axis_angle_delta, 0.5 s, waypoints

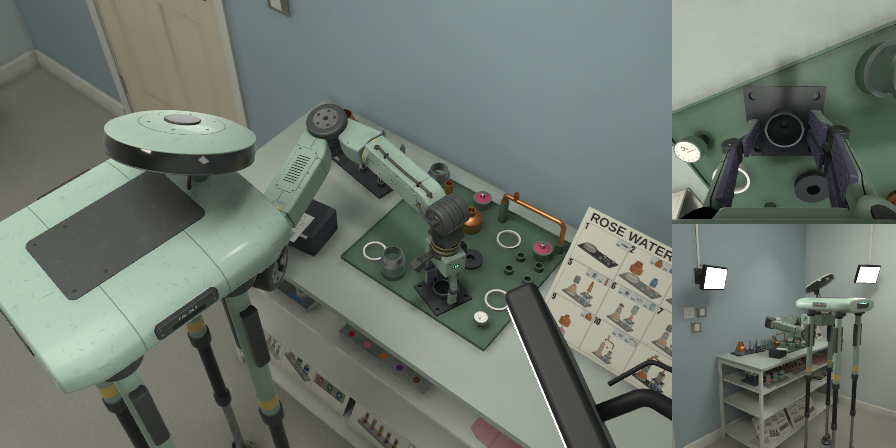R 559 -234 33, 0 0 -100, 26 97 0, 61. Base. Camera -257 -909 1442, 41 53 -75, 74 -67 -7

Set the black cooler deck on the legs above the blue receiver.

position: 0.0 0.0 0.0; rotation: -0.03 -0.09 -1.00 0.3; gripper: 3.6
base: 0.0 0.0 0.0
